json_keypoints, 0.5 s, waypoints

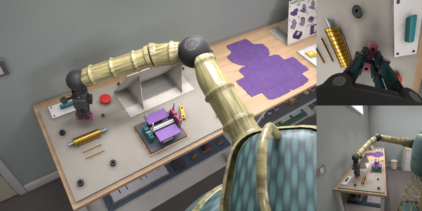R 855 -35 85, 1 0 -100, 80 -60 1, 20. Base. Camera 130 248 1097, 43 -46 -78, -65 -76 10
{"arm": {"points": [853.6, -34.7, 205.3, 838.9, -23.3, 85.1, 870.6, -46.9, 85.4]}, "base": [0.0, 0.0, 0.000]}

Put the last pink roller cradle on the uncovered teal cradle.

{"arm": {"points": [729.5, -127.9, 308.2, 724.4, -114.2, 188.2, 734.5, -141.1, 188.2]}, "base": [0.1, 0.0, 0.000]}
